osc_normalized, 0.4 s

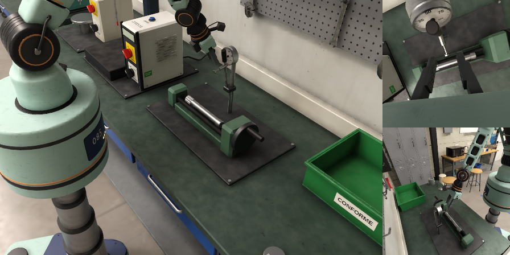R 481 381 279, 37 28 -89, 59 -81 -1, 35. Camera 576 -790 919, -12 77 -63, 99 15 0

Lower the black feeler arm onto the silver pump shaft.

[0.180, 0.188, -0.014, -0.012, 0.000, 0.152, 0.66]
